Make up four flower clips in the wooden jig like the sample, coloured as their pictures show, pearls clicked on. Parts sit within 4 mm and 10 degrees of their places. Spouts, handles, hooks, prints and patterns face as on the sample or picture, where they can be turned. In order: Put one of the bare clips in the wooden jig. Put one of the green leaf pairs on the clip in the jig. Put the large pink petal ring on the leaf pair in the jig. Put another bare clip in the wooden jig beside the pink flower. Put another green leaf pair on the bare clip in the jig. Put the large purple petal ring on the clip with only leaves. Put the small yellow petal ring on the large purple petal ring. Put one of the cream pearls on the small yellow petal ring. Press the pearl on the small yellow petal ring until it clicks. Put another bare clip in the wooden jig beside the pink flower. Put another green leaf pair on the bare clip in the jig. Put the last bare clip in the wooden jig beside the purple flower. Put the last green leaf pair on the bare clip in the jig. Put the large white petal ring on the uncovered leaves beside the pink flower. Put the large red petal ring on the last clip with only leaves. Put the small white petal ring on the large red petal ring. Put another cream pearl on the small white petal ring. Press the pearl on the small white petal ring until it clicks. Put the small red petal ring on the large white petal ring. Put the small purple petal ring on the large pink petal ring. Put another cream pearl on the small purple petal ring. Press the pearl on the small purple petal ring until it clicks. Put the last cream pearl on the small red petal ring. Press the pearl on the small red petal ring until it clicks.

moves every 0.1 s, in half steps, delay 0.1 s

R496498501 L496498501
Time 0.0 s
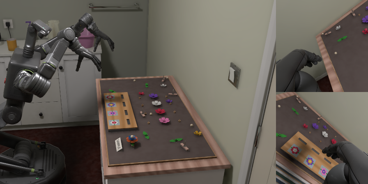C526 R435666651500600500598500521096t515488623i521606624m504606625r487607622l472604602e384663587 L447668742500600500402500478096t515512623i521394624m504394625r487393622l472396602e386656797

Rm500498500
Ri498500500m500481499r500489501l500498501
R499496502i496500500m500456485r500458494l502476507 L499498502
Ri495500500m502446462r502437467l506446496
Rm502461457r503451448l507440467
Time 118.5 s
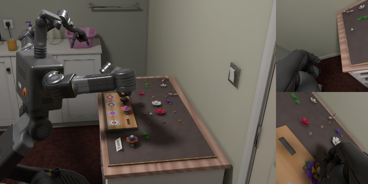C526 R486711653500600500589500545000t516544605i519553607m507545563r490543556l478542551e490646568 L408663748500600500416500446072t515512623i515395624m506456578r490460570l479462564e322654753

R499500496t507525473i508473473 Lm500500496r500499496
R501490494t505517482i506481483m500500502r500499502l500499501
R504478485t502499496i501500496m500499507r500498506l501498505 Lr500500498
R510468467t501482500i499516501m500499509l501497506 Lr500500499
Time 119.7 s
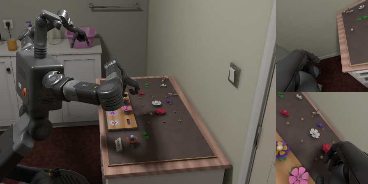C526 R495691623500600501586500550016t517525606i518568608m506543574r490540565l479539560e473650531 L408663748500600500416500446072t515512623i515395624m506456574r490460566l479461560e322654753

R518410440
R519412442498496500500t500501500i500499500
R516420447498496500500i500499500
R514430455498496500500
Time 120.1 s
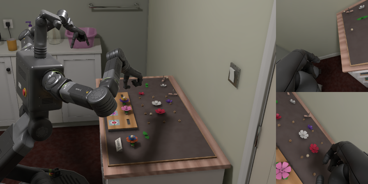C526 R498674612500600501585500553014t517526606i518567608m506543574r490540566l479539560e468652524 L408663748500600500416500446072t515512623i515395624m506456574r490460566l479461560e322654753

R511442462
R510458473500498500500
R505470480
R504484491
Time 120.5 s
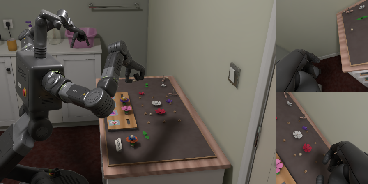C526 R500665606500600501584500554014t517527606i518567608m506543574r490540566l479539560e466652523 L408663748500600500416500446072t515512623i515395624m506456574r490460566l479461560e322654753

hold
R500498500
hold
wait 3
R500500502
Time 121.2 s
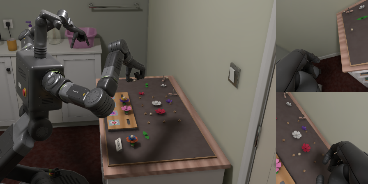C526 R500664605500600500584500554014t517527606i518567608m506543574r490540566l479539560e466652523 L408663748500600500416500446072t515512623i515395624m506456574r490460566l479461560e322654753

hold
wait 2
B500500498
B500501492
B500502482
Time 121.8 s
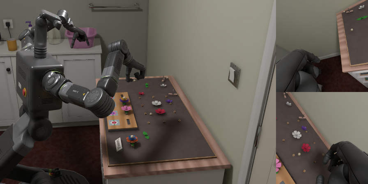C526 R500664604500600500584500554014t517527606i518567608m506543574r490540566l479539560e465652522 L409663748500600500416500446072t515512623i515395624m506456574r490460566l479461560e323654753

B500502472
B499503462
B499504455
B499505447
